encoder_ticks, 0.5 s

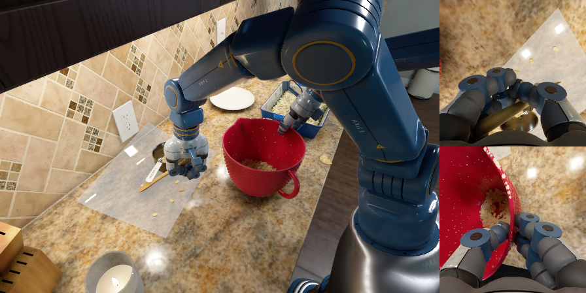R joints -69 65 0 71 25 49 65, 166 430 1058, -31 41 -86, 92 -9 -38, 1, tips 0 -13 116, 15 11 120, -15 11 120. L joints -15 -26 -102 106 -40 53 -105, -87 603 1013, -11 1 -99, -82 56 9, 0, tips 0 7 107, 16 -5 110, -16 -5 110. Torso joints 213. Camera -435 306 1491, 65 37 -66, 50 -86 1
1268,2785,2048,2851,2334,2611,2784,1,0,-13,116,15,11,120,-15,11,120,1874,1752,887,3251,1594,2646,852,0,0,7,107,16,-5,110,-16,-5,110,213

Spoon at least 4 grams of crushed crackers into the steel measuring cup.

1270,2785,2049,2852,2335,2611,2782,0,0,-7,113,16,7,118,-16,9,119,1960,1716,944,3272,1556,2634,693,0,0,7,107,15,-4,109,-15,-5,110,213
